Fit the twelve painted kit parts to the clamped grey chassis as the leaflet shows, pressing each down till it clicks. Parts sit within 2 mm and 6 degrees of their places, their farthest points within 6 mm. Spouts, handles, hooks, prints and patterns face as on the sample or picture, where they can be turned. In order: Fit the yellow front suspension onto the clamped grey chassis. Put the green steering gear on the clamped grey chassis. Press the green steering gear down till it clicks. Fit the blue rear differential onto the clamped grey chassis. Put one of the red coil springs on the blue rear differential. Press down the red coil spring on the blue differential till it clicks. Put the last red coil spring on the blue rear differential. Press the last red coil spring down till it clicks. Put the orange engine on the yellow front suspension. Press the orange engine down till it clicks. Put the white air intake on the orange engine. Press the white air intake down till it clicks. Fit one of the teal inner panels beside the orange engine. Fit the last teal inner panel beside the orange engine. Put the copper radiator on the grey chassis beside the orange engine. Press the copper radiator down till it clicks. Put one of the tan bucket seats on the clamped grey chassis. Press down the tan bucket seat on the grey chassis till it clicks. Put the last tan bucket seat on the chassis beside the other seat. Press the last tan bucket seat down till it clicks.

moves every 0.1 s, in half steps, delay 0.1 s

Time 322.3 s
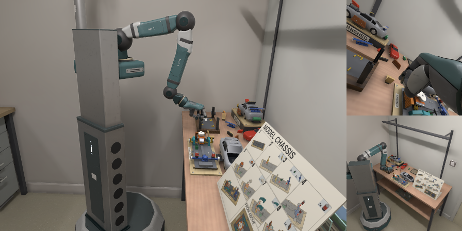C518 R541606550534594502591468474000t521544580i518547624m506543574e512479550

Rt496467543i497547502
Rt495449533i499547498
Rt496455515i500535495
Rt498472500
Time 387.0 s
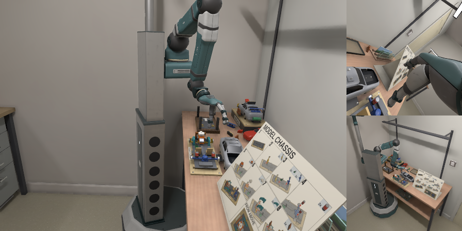C518 R549583481511588454543454422096t515488623i521603625m504606625e534463508

hold
hold
hold
hold
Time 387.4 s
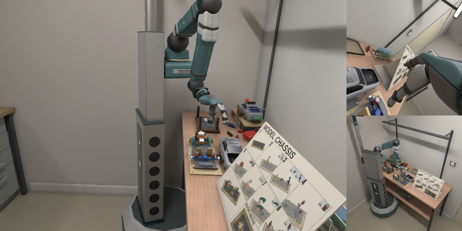C518 R549583481511588454543454422096t515488623i521603625m504606625e534463508

done
